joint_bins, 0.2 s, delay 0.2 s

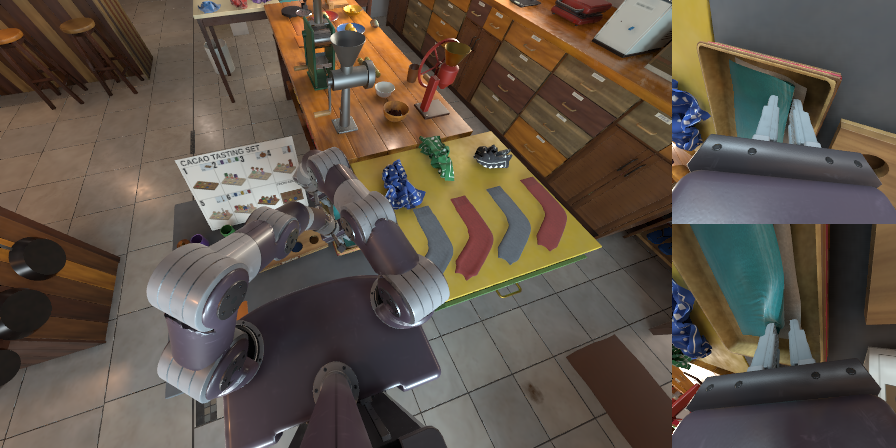R joints -14 78 2 65 -35 48 40, 552 -167 35, 0 -43 -90, 0 90 -43, 19. L joints -41 35 76 37 56 24 -10, 366 -168 36, 0 -44 -90, 1 90 -44, 19. Torso joints 827. Base. Camera 7 -21 845, 47 -14 -87, -30 -96 0

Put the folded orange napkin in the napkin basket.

127 122 128 132 130 128 127 64 130 119 127 138 122 130 132 65 128 128 128 128
